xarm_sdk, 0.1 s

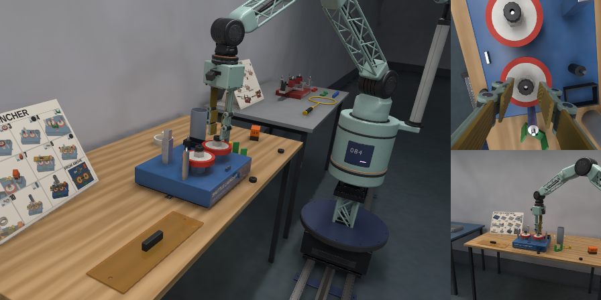R 854 -442 173, 0 0 -100, -30 -95 0, 45. Base. Camera 1953 96 570, -85 -39 -36, -45 89 9
arm.set_servo_cartesian([853.7, -442.3, 172.7, 179.9, 0.0, -17.3])
arm.set_gripper_position(220)
base.move(0.0, 0.0, 0.0)

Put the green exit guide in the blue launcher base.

arm.set_servo_cartesian([853.9, -442.4, 198.3, 179.9, 0.1, -17.3])
